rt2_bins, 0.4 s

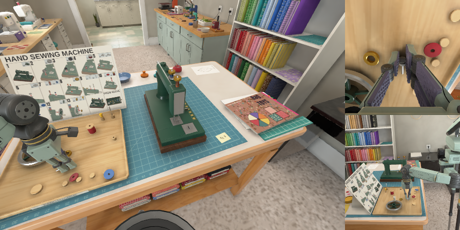R 573 247 28, 0 0 -100, -98 -21 0, 11. Base. Head -17 43. Camera 235 -24 482, 70 -22 -68, -30 -96 0

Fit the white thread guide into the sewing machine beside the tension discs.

0 130 124 144 124 129 125 238 128 128 128 128 128
